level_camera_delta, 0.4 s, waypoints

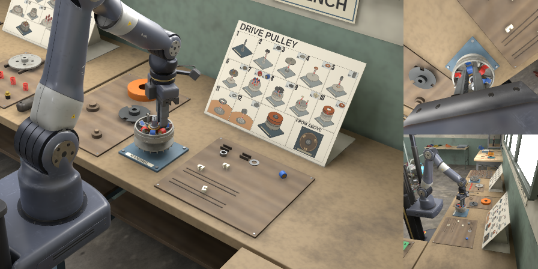R -64 904 1462, 0 100 -1, 42 -1 -91, 13. Base. Camera 1000, 3 54 84, 100 -5 0

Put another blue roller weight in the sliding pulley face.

R501502501500500500495 B500500500
